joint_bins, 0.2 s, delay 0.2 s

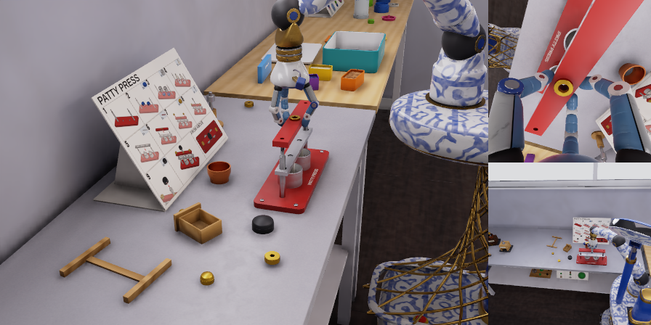R joints -54 39 -16 79 14 65 36, 440 383 158, -4 3 -100, 100 -1 -4, 33, tips 0 -33 147, 16 14 144, -16 14 144. Torso joints 576. Base. Camera 141 1596 669, 29 -85 -45, -95 -31 -3

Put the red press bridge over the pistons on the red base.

128 129 128 129 128 126 128 33 128 128 128 128 128 128 128 128 128 128 128 128 128
